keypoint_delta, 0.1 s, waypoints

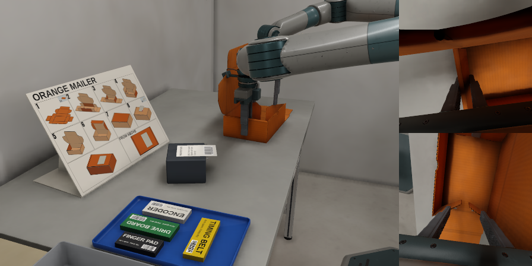R 260 426 1422, -1 100 -1, -90 -1 45, 76. L 162 479 1224, 1 100 2, 45 -2 89, 20. Base. Camera 1292, 0 37 93, 100 1 0

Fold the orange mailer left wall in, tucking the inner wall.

R501514501507499499498500502 L496500496495502491500500501 B500500500
